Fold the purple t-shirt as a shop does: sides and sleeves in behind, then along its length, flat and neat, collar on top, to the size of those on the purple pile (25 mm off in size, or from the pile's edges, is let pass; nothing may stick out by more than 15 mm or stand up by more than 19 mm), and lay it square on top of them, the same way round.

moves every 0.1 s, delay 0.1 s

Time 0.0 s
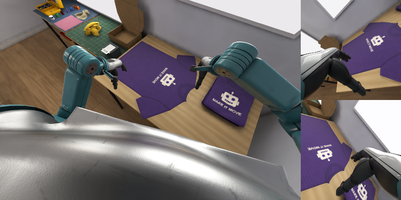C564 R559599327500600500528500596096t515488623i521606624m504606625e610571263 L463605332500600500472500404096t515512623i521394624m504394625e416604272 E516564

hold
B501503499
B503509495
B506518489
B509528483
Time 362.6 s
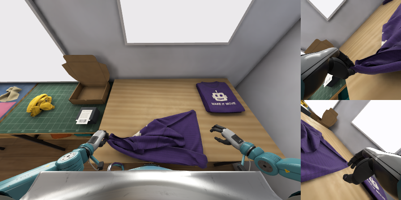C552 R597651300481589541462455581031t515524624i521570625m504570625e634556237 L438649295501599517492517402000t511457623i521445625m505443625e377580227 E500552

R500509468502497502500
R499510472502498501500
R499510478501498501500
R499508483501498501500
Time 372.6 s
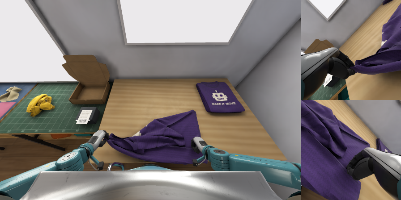C552 R568669287500600492503508600000t516548619i521556623m504557622e624579244 L438649295501599517492517402000t511457623i521445625m505443625e377580227 E500552

R500500501t499486505i500505502m500503503
Rt499489505m500505503
R500501501t499488504i500503502m500503502
Rt500496502m500499501
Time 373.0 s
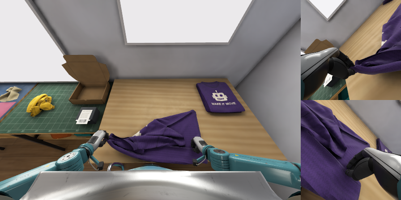C552 R568669288500600492503508600006t515538623i521560624m504559625e624579244 L438649295501599517492517402000t511457623i521445625m505443625e377580227 E500552

Rt501503500m500499500
Rt502515495i500493497m500496498
Rt502523491i499487495m500493497
R500500501t502520491i499488495
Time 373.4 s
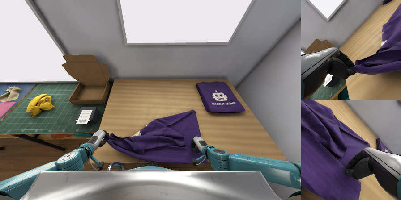C552 R568669288500600492503508600000t516544622i521556624m504557624e624579244 L438649295501599517492517402000t511457623i521445625m505443625e377580227 E500552

Rt503521489i499486493m501493497
Ri500485494
Rt504522488i500483492m501494497
Rt505525485i499480490m500493496
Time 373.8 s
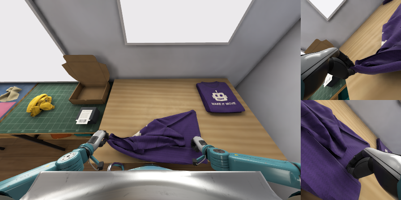C552 R568669288500600492503508600000t515550620i522555624m505553623e624579244 L438649295501599517492517402000t511457623i521445625m505443625e377580227 E500552

Rt500490505i497503502m499503503
R500500501t500491506i497502503m499500503
Rt501492505m500499502
Rt501497503i500495500m500496501
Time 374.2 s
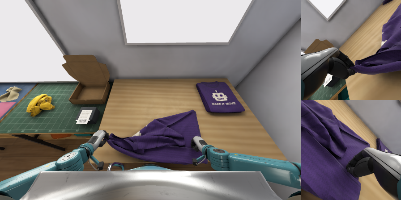C552 R568669288500600492503508600000t514549622i521557626m504553625e624579244 L438649295501599517492517402000t511457623i521445625m505443625e377580227 E500552

Rt501499502i500493499m500495500
Ri499492499m500494500
Ri499492498
Rt502513495i498488495m501494496
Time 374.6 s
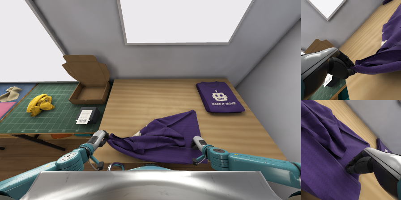C552 R568669288500600492503508600000t514547625i522554627m503549627e624579245 L438649295501599517492517402000t511457623i521445625m505443625e377580227 E500552

Rt504529486i497479490m502489493
Rt507541476i496471484m502485491
Rm503486491
Ri496475486m503487492
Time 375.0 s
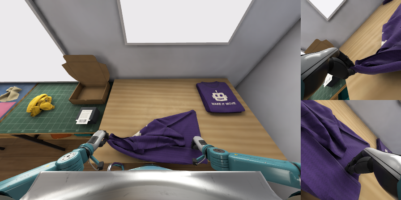C552 R568669288500600492503508600000t513552623i522548625m503548625e624579245 L438649295501599517492517402000t511457623i521445625m505443625e377580227 E500552

hold
R500497500
R500494500501500500500t507535478
R500492501502500500500
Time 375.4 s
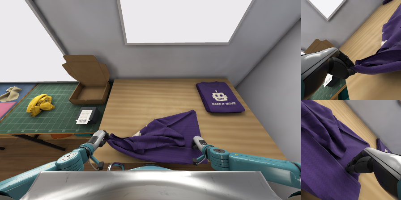C552 R568668288500600492503508600000t514552623i522549625m504548625e624579244 L438649295501599517492517402000t511457623i521445625m505443625e377580227 E500552

R500493501
R500493501501500500500
R500493501502500500500
R500495501t501491502i499501500m500503500
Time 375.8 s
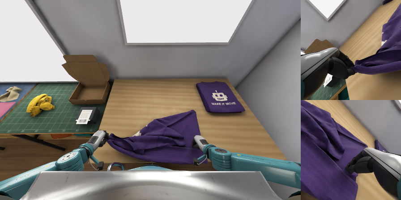C552 R568665289500600494503506600000t514552623i522549625m504548625e625577244 L438649295501599517492517402000t511457623i521445625m505443625e377580227 E500552

Rt501491501
R500500500t500491500i500501500
Rt500499499i500495499m499499500
Rt500503498i500493498m499499500
